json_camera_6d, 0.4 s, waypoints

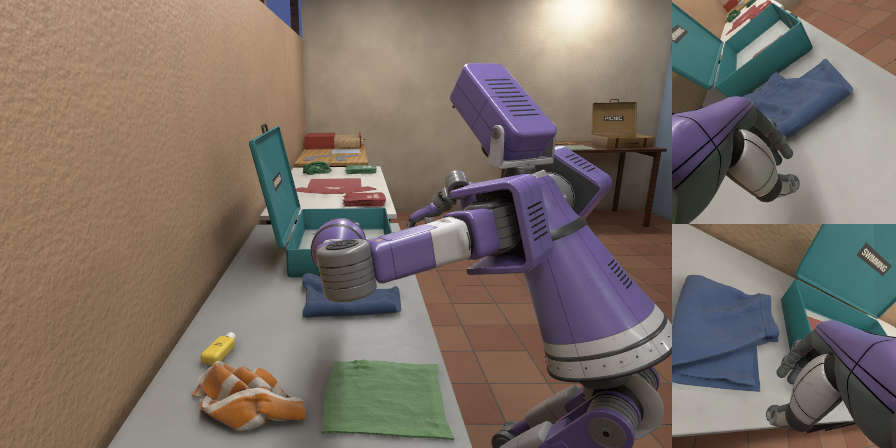R 269 60 1544, 2 96 29, -87 -13 48, 35, tips 14 22 124, 21 72 125, 4 72 125, -13 72 122. L 33 184 1281, 2 96 28, 4 28 -96, 20, tips 15 -30 124, 21 -64 125, 4 -65 125, -13 -65 122. Base. Camera 683, -2 -96 -28
{"right": {"position": [0.269, 0.060, 1.544], "rotation": [-0.492, 0.260, -0.831, -0.871, -0.126, 0.476], "gripper": 0.035, "thumb": [0.014, 0.022, 0.124], "index": [0.021, 0.072, 0.125], "middle": [0.004, 0.072, 0.125], "ring": [-0.013, 0.072, 0.122]}, "left": {"position": [0.033, 0.184, 1.281], "rotation": [0.999, -0.029, 0.028, 0.035, 0.282, -0.959], "gripper": 0.020, "thumb": [0.015, -0.030, 0.124], "index": [0.021, -0.064, 0.125], "middle": [0.004, -0.065, 0.125], "ring": [-0.013, -0.065, 0.122]}, "base": [0.000, 0.000, 0.000]}

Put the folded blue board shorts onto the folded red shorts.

{"right": {"position": [0.239, 0.092, 1.528], "rotation": [-0.660, 0.230, -0.715, -0.751, -0.188, 0.633], "gripper": 0.046, "thumb": [0.015, 0.015, 0.124], "index": [0.021, 0.078, 0.125], "middle": [0.004, 0.077, 0.125], "ring": [-0.013, 0.079, 0.122]}, "left": {"position": [0.015, 0.188, 1.325], "rotation": [1.000, -0.027, 0.010, 0.018, 0.299, -0.954], "gripper": 0.033, "thumb": [0.015, -0.022, 0.124], "index": [0.021, -0.072, 0.125], "middle": [0.004, -0.072, 0.125], "ring": [-0.013, -0.073, 0.122]}, "base": [0.000, 0.000, 0.000]}
